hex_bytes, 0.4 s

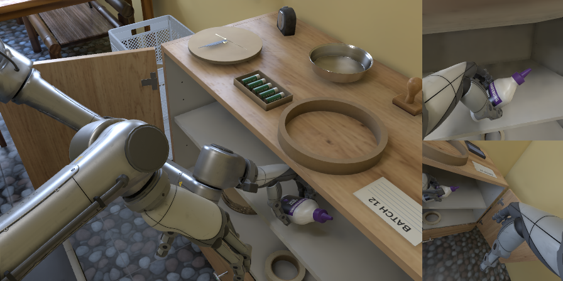R -23 535 357, 0 100 0, 97 0 -23, 104, tips 9 -10 133, 25 112 135, 7 113 135, -11 113 131. L 185 714 592, 47 83 -28, -74 21 -64, 58, tips 12 -12 134, 25 -87 135, 6 -88 135, -11 -88 131. Camera 783, -1 65 76, 100 2 0

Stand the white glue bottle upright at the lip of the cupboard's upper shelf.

80080080080080080000080080080080080080080080080080080080087C7CB7D97FBB4D70B94680080D801800800800800800800800800800
